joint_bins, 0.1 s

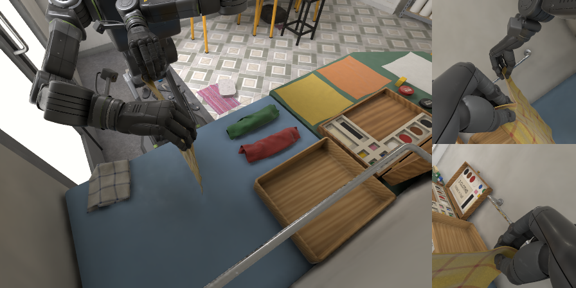R joints 74 28 -38 66 94 -57 -38, 677 -122 305, 33 47 -82, 47 67 58, 0, tips 15 42 122, 21 54 125, 4 53 124, -13 51 121, -27 53 109. L joints 103 0 -92 118 22 -106 100, 434 -121 304, 64 -11 -76, -75 12 -65, 0, tips 16 -41 126, 21 -53 126, 4 -48 125, -12 -47 121, -28 -49 109. Torso joints 265. Base. Camera 948 -206 663, -50 28 -82, 52 85 -2

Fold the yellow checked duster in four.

128 128 128 128 128 128 128 0 128 128 128 128 128 128 128 128 128 128 128 128 128 128 128 128 128 128 128 128 128 128 1 128 128 128 128 128 128 128 128 128 128 128 128 128 128 128 128 128 128 128
